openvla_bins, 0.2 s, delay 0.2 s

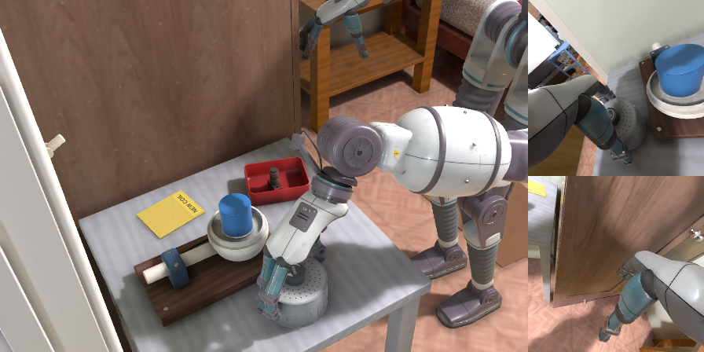R 177 -309 1512, 6 75 66, -99 -4 13, 119, tips 21 -14 152, 30 130 154, 6 130 155. L 51 173 1012, 6 75 66, 65 -53 55, 119, tips 21 12 152, 30 -129 154, 6 -129 155. Base. Camera 1659, -6 -75 -66

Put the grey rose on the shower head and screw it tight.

128 128 128 128 128 128 255 128 128 128 128 128 128 128 128 128 128 128 128 128 128 128 228 128 121 129 128 132 129 128 134 128 128 128 128
